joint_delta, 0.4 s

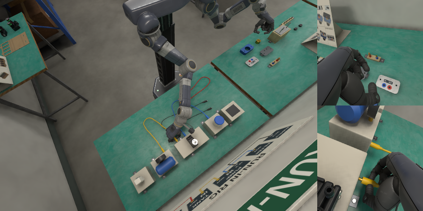R joints -21 58 76 63 -81 -55 69, 597 -425 34, 29 -2 -96, -7 -100 -1, 2, tips 17 34 106, 18 56 109, 6 45 63, -10 43 56, -22 42 51. L joints 83 44 -39 116 43 -101 36, 408 442 229, 25 -27 -93, -73 -69 0, 14, tips 17 -26 107, 17 -67 108, 6 -43 74, -10 -40 66, -22 -39 59. Torso joints 578. Base. Camera 716 -513 1004, -37 13 -92, 57 81 -11

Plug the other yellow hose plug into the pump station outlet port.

R503502497494498500504498t503517491i504482488m500499501r500500500l501499501 L500500500499500501500499t500500500i499500501m500500500r500500500l500500500 B500500500
